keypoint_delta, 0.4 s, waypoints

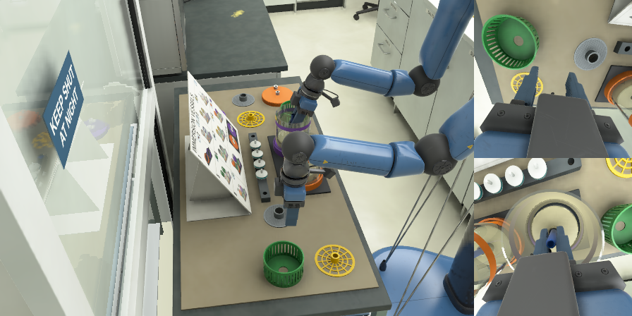R 143 918 1255, -36 93 -1, -2 0 100, 15. L 93 893 836, -5 100 3, -1 -3 100, 50. Base. Camera 1026, -3 64 77, 100 5 0

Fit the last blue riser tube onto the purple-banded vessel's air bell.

R500503501502500483501501513 L500500500 B500500500
